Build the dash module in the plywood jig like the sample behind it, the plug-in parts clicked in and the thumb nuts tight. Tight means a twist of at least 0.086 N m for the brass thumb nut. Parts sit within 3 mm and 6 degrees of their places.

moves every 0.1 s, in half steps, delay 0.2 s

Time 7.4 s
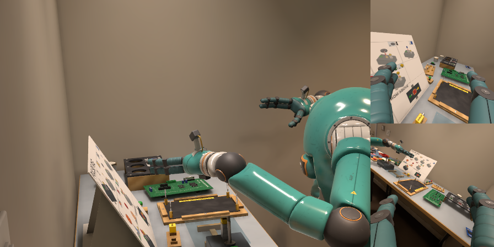C510 R576591777419507441444457571126t500425646i512574647m488574647e649649777 L491591638444507583582488556126t500575645i512426647m488426647e578612544

hold
R500496500e510492499 L500494500
R502484500e527472498 L500480500e499498506
R502468500500500502500e535454497 L502464500500500502500e499490510
R502456500e535442499 L502452500e499478510
R502446500500500502500e529438506 L502444500500500502500e497466508
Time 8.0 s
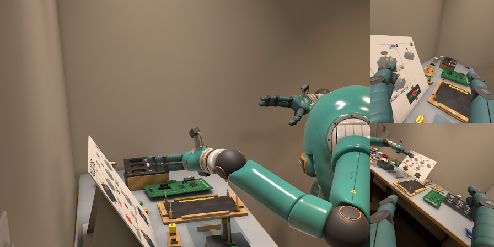C510 R577586777419506441445456571126t500425646i512574647m488574647e653644777 L492585638444506583582489556126t500575645i512426647m488426647e578611545

R502446500e523442507 L502444500e497462508
R500454500e516450504 L502452500e501464508
R500458500e510454499 L500456500e503466508
R502456500500500502500e510454499 L500454500e505464509
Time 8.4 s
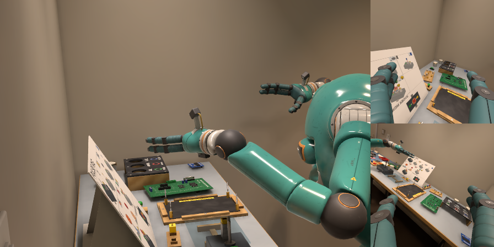C510 R577575777419506441445456571126t500425646i512574647m488574647e658631778 L492573638444505583582490556126t500575645i512426647m488426647e577603547

R502456500e512452502 L502452500500500502500e505462511
R502458500e512454504 L502456500e507462511
R500458500e511454506 L500460500e507464511
R498462500e513456508 L500466500500500498500e508466513
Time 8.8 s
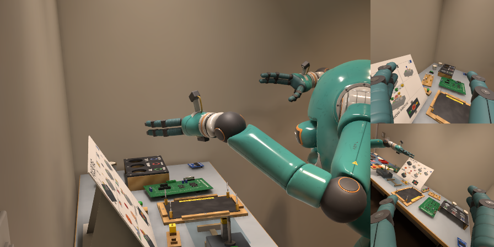C510 R577567776420505441445455571126t500425646i512574647m488574647e660621778 L492564638444505583582491556126t500575645i512426647m488426647e578595549

R498470502500500498500e515460508 L498476500e510472516
R496482501501502496500e516466504 L496490501499500496500e511478520
R494496501501502496500e514478502 L494506501499500494500
R496502499501500496500 L496512499
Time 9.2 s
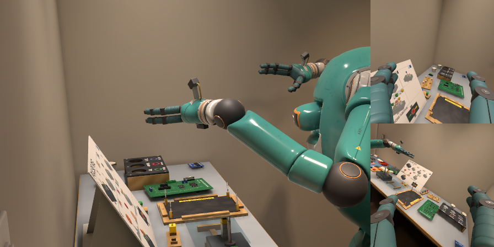C510 R577559777419506441445456571126t500425646i512574647m488574647e663613780 L492558638444506583582490556126t500575645i512426647m488426647e580589552

hold
hold
hold
hold
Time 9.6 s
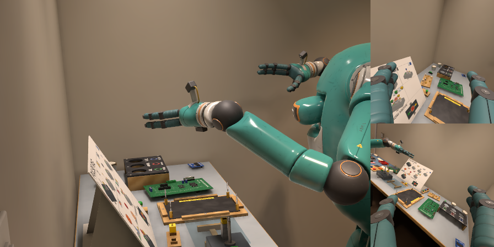C510 R576560777420507441444457571126t500425646i512574647m488574647e664611780 L491560638445507583582488556126t500575645i512426647m488426647e580589553

hold
R496500497
R490500497498500502500
R485500494498498502500
R479502493
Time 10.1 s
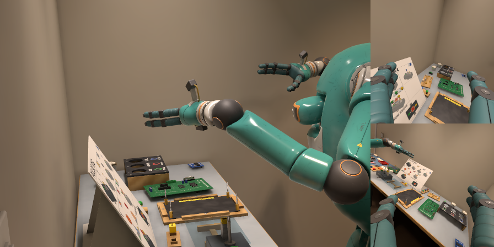C510 R575560776420507441444457571126t500425646i512574647m488574647e664612780 L491560638444507583582488556126t500575645i512426647m488426647e580589553

R473502490498496502500
R470502486e471508508
R464500483498496502500e464510509
R458500480498494502500e462510511
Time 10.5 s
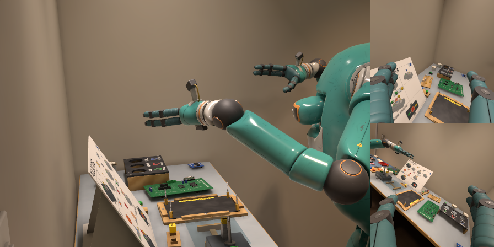C510 R571561774421505439443457570126t500425646i512574647m488574647e659613782 L491560638444507583582488556126t500575645i512426647m488426647e580589553

R453500475498494502500e458508512
R450500471498494502500e456510512
R446498466497494504500e452508511
R443498462497494504500e450508509
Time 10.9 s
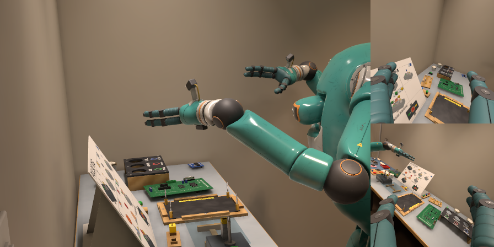C510 R560561769424503435440458568126t500425646i512574647m488574647e650615784 L491560638444507583582488556126t500575645i512426647m488426647e580589553

R441496457500494502500e446504512
R438498455500496500500e446502512
R434500454
R432502452498502500500
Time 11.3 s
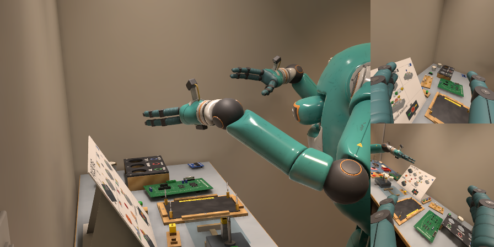C510 R549560761427501432438457566126t500425646i512574647m488574647e639616787 L491560638444507583582488556126t500575645i512426647m488426647e580589553

R430504452498506498500
R428506455496510497500e456494510
R427510457496514497500e462492511
R431514460496516499500e468492510
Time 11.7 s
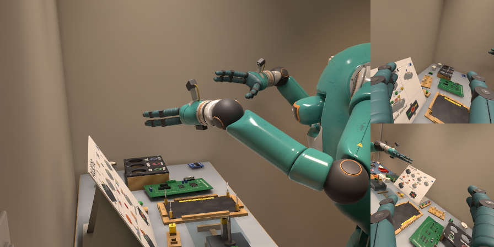C510 R534561751425501434439459568126t500425646i512574647m488574647e628615789 L491560638444507583582488556126t500575645i512426647m488426647e580589553

R439514461497516504500e473492508
R447512462497516506500e479492507
R457510460495514507500e481492505
R466508455496510512500e483492506
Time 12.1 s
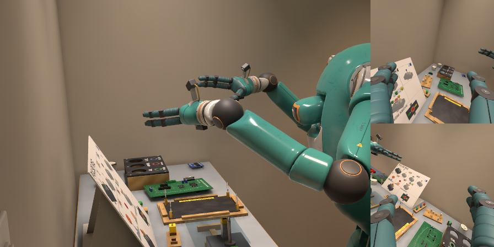C510 R519564742419498442447460575126t500425646i512574647m488574647e621614791 L491560638444507583582488556126t500575645i512426647m488426647e580589553

R477510448496506516500e485492508
R488504440497502518500e485492508
R502502430497496520500e483492506
R515496423498490526500e483490508
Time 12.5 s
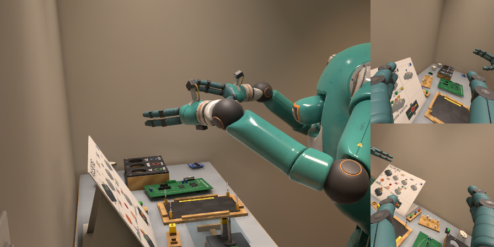C510 R513565730416487447457457579126t500425646i512574647m488574647e618612792 L491560638444507583582488556126t500575645i512426647m488426647e580589553

R528494419502484529500e481490507
R538486417504480531500e475488509
R546478416505476535500e469486508
R554476417509474540500e465484505
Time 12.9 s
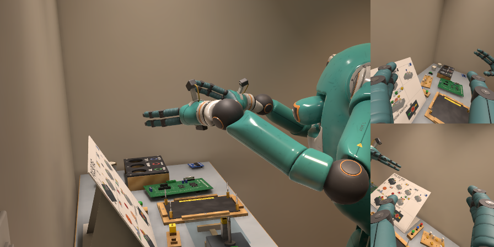C510 R517563715425473440458450576126t500425646i512574647m488574647e613611793 L491560638444507583582488556126t500575645i512426647m488426647e580589553

R560468420514472544500
R564466422518472547500
R563466428519474551500
R562470432523476554500e442478496
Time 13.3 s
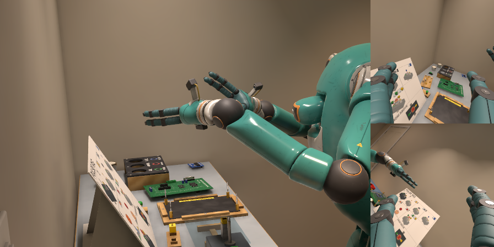C510 R532557694452458423464430561126t500425646i512574647m488574647e605607794 L491560638444507583582488556126t500575645i512426647m488426647e580589553

R562476436524478556500e441478492
R561486438528478557500e439474491
R557496441530480557500e439468491
R550508446532482557500e441466490
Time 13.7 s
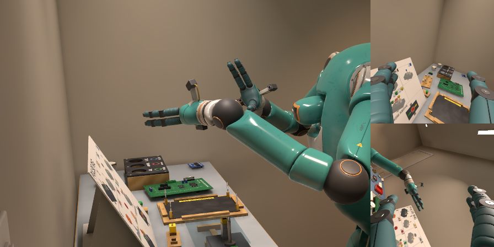C510 R546552680483460410488410542126t500425646i512574647m488574647e592603792 L491560638444507583582488556126t500575645i512426647m488426647e580589553

R544522450534484559500e443464488
R535538454538486560500e443464488
R526552461542486562500e445462486
R515566468545488565500e448460484
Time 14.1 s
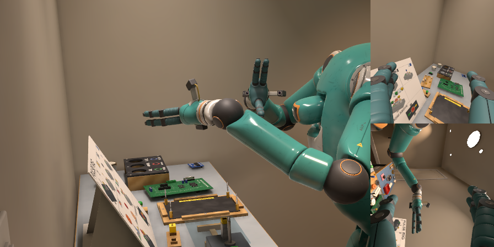C510 R556557669507483402526405518126t500425646i512574647m488574647e580595790 L491560638444507583582488556126t500575645i512426647m488426647e580589553

R503576476549486570500e450456483
R490588486552484572500e450454481
R480592499555484570500e452454481
R474588512556482564500e456456480
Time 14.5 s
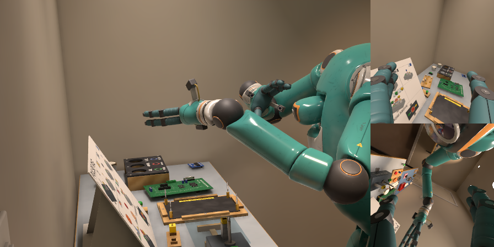C510 R557572664516519403564423495126t500425646i512574647m488574647e569587786 L491560638444507583582488556126t500575645i512426647m488426647e580589553

R470576524555482556500e460456480
R471562530554484548500e464454481
R475552535551486542500e468458481
R478538539548486535500e472458482
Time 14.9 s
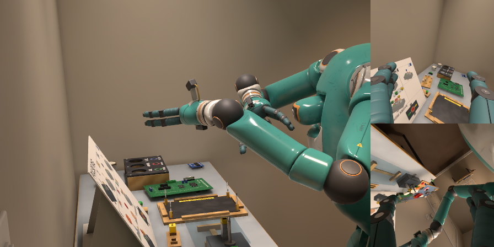C510 R551591668508561421592464482126t500425646i512574647m488574647e561578782 L491560638444507583582488556126t500575645i512426647m488426647e580589553

R484528542544490529500e474458484
R488516543541494524500e476456484
R492510541537496521500e480458485
R494502540534498519500
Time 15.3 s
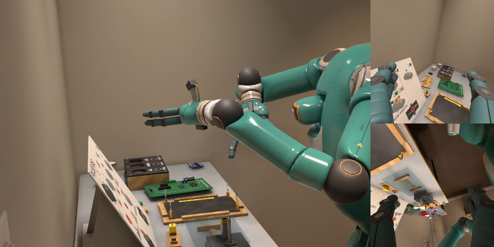C510 R546599678494586450599497483126t500425646i512574647m488574647e555569779 L491560638444507583582488556126t500575645i512426647m488426647e580589553

R499498536530500516500
R499494532526502516500
R500492530522504513500
R500490526519504511500
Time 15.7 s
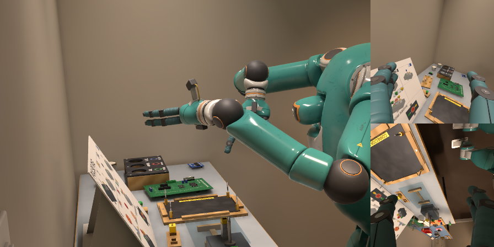C510 R545599686484593468598512485126t500425646i512574647m488574647e552561777 L491560638444507583582488556126t500575645i512426647m488426647e580589553

R499492520515504508500
R500494516511504508500
R500494512507502505500
R501496508504502503500
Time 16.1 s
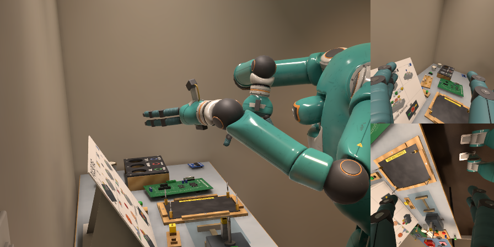C510 R545598691476595481596521483126t500425646i512574647m488574647e551556775 L491560638444507583582488556126t500575645i512426647m488426647e580589553

hold
hold
hold
hold
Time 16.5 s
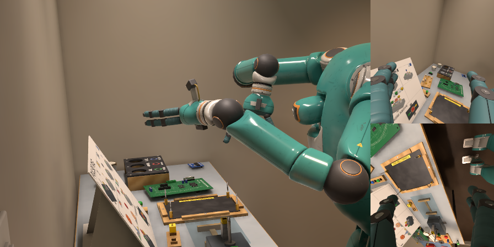C510 R545597693474595483596524483126t500425646i512574647m488574647e551555775 L491560638444507583582488556126t500575645i512426647m488426647e580589553

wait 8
Rt500497499i500503499m500503499
Rt500489493i500511494m500511494
Rt500480487i500521488m500521488
Rt500477482i500525484m500525484
Rt500482485i500520486m500520486
hold
hold
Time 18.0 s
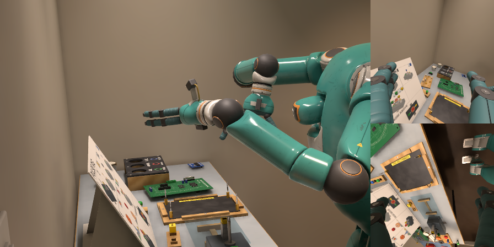C510 R545597693474595483596524483126t500405632i512595635m488595635e551555775 L491560638444507583582488556126t500575645i512426647m488426647e580589553

hold
R500502500504488503500t500502502i500499501m500499501 L506508489497498495500
R500504500507474505500t500510509i500489507m500489507 L514516474493496491500
R500506498513454510500t500512510i500487508m500487508 L524524457486494484500
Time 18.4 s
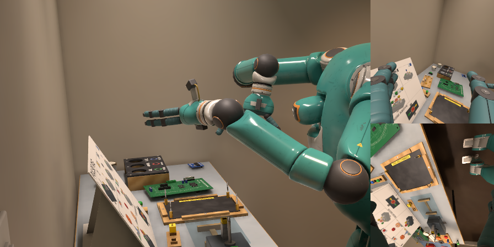C510 R545597693474595484596524486126t500398626i512602629m488602629e551555775 L492560637444508583582488556126t500575645i512426647m488426647e581588552

R500508498516436512500t500512510i500488507m500488507 L530530446481492477500
R500508498520426513500i500490507m500490507 L530532444480488473500
R500508500520422513500i500494504m500494504 L528530447478486471500
R500506500520420513500t500504503i500495504m500495504 L525528451478484473500
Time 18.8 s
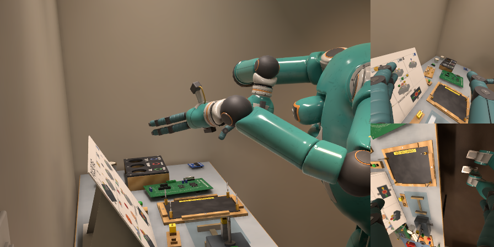C510 R545598692473595484592530523126t500410636i512590636m488590636e551554775 L497566628442523578577484562126t500575645i512426647m488426647e590579544

R500508500520420513500t500509505i500493503m500493503e500482502 L525526455477484475500
R500508498520420515500t500503502i500498501m500498501e500482502 L522524457477482475500
R500506498520420515500 L522524459475480474500
R500504500520422513500 L522522461477480477500
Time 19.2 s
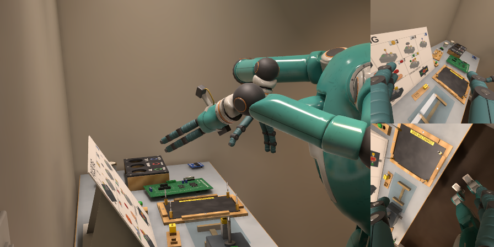C510 R545600692473595484560530574126t500417640i512583641m488583641e551551776 L502573617441547565565481573126t500575645i512426647m488426647e597563538

R500506500520422513500 L522524461477480477500
R500506500520420513500 L522524461477478479500
R500506500520420515500 L522524461477476481500
R500506498520420515500e500482498 L521524463476476482500
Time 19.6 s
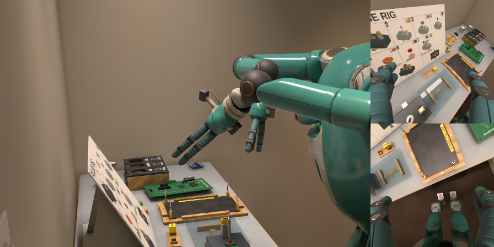C510 R545601692474595483498517599126t500416640i512583641m488583641e551549776 L507579607442569543548486587126t500575645i512426647m488426647e600549537

R500504498520420513500 L522524461476476482500
R500504500520420513500 L522526459476474484500
R500506500520422513500 L522528457476474486500
R500506500520422515500 L525528455474474486500
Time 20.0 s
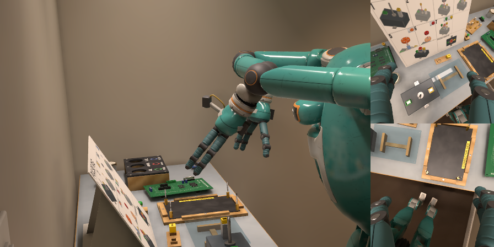C510 R545602692474595483448501585126t500416640i512583641m488583641e551545776 L511584599446581523532495595126t500575645i512426647m488426647e601538539

R500506500520420515500 L527530453473474488500
R500506500522420513500e499482496 L527532449475474490500
R500504498522420513500 L530536448477476493500
R502506498520420513500 L525530455482482495500
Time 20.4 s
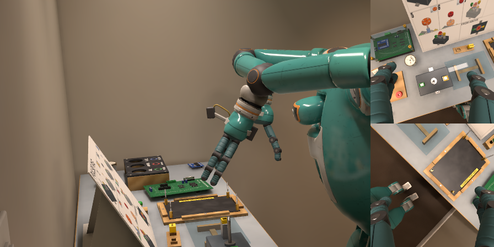C510 R545604692474595483408481534126t500416640i512583641m488583641e551543775 L517592587452587493511513598126t500575645i512426647m488426647e600526542

R502506500520420513500 L519522468488488496500e504530488
R500506500520420515500 L508510483e503522492
R500506500520420513500 Le503506496
R500506500520422513500
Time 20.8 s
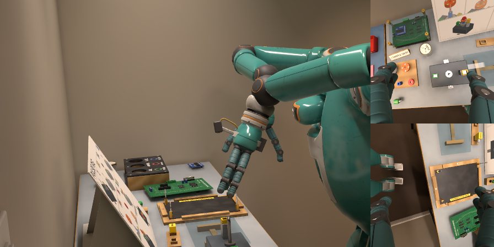C510 R545605692474595484408471474126t500416640i512583641m488583641e551540775 L521597580455587481502522597126t500575645i512426647m488426647e600529541

R500506498520422513500
R502508500520420513500e499482494
R502508500520420513500e501480496 L500500500e500502500
R502508500518424513500 Le500496502
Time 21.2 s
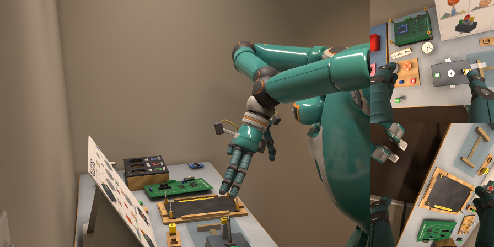C510 R545606691475595484436471429126t500416640i512583641m488583641e550537773 L521596580455587481502523597126t500575645i512426647m488426647e601529541

R502508500518428513500
R502508500515446510500
R502504498509466505500
R500502500504484503500
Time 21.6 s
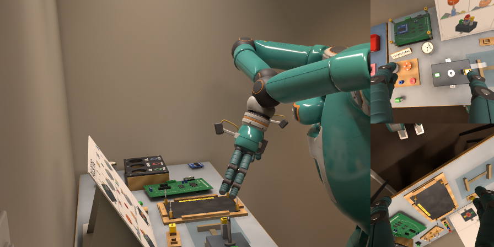C510 R546608692474595484488481403126t500416640i512583641m488583641e550535772 L521596580455587481502522597126t500575645i512426647m488426647e601529541

R500500500
hold
hold
B501500501
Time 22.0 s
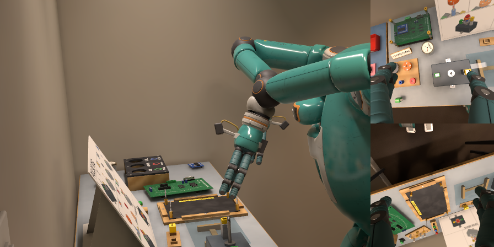C510 R546608692474595484496483402126t500416640i512583641m488583641e550535772 L521596580455587481502522597126t500575645i512426647m488426647e601529541

B507497507
B520491518
B534485530
L491502505 B545481540
B552478546
